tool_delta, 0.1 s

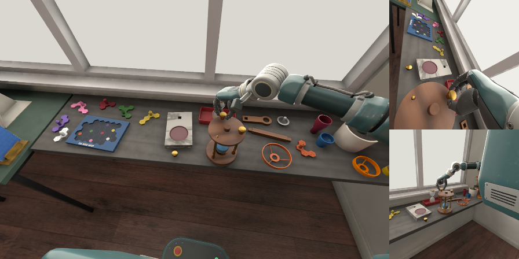R 107 461 419, -1 100 1, -69 -1 73, 18, tips 14 30 124, 24 64 125, 6 63 126, -10 43 56, -22 42 51. Base. Camera 661, 0 80 60, 100 0 0

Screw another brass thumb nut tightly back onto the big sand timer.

R500498502500500547485t502510497i499493498m501495498r500500500l500500500 B500500500
